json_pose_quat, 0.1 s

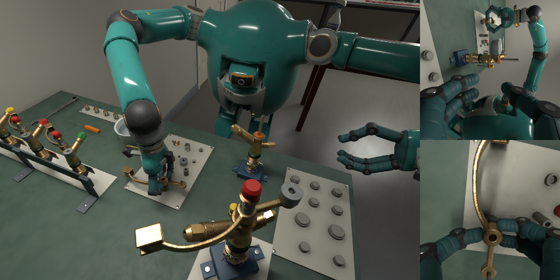R 604 -76 34, -2 4 -100, -97 -23 1, 16, tips 0 -16 129, 12 16 131, -12 17 131. L 451 332 200, -3 -94 -34, -9 -34 94, 30, tips 0 24 145, 12 -23 146, -12 -23 146. Base. Camera 881 174 537, -67 -27 -69, -39 92 2
{"right": {"position": [0.604, -0.076, 0.034], "rotation": [0.008, -0.785, 0.620, 0.021], "gripper": 0.016, "thumb": [0.000, -0.016, 0.129], "index": [0.012, 0.016, 0.131], "middle": [-0.012, 0.017, 0.131]}, "left": {"position": [0.451, 0.332, 0.200], "rotation": [0.573, 0.818, -0.047, 0.014], "gripper": 0.030, "thumb": [0.000, 0.024, 0.145], "index": [0.012, -0.023, 0.146], "middle": [-0.012, -0.023, 0.146]}, "base": [0.000, 0.000, 0.000]}

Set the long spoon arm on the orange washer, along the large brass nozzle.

{"right": {"position": [0.593, -0.060, 0.058], "rotation": [0.008, -0.783, 0.621, 0.021], "gripper": 0.001, "thumb": [0.000, -0.004, 0.121], "index": [0.012, 0.006, 0.126], "middle": [-0.012, 0.005, 0.124]}, "left": {"position": [0.450, 0.332, 0.200]}}
